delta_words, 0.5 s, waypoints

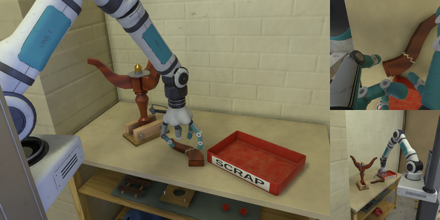R 12 532 848, 0 100 0, 98 0 21, 90, tips 0 -26 147, 112 -37 129, 34 46 147, -45 61 146, 20 7 93. Base. Camera 626, -3 42 90, 100 8 0

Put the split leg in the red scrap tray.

R right 36 down 5 away 39 ccw 14 open 1i500500500m501500500r500500500l500500500 B500500500
